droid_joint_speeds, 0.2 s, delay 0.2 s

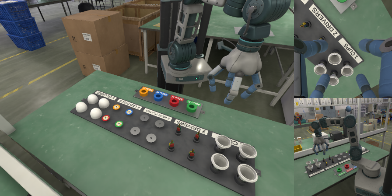R joints 17 -34 2 99 -1 79 -45, 534 48 240, -1 0 -100, 46 89 0, 82, tips 0 -50 157, 52 0 158, 0 52 158, -52 0 158. Torso joints 538. Base. Camera 926 -264 575, -75 3 -66, 7 100 -3

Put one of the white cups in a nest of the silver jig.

[-0.11, 0.22, 0.35, -0.12, -0.02, -0.19, 0.59, 0.52, 0.000, -0.019, 0.005, 0.026, 0.000, 0.008, 0.000, 0.026, 0.008, -0.026, 0.000, 0.008, 0.000, 0.000, 0.000, 0.00]
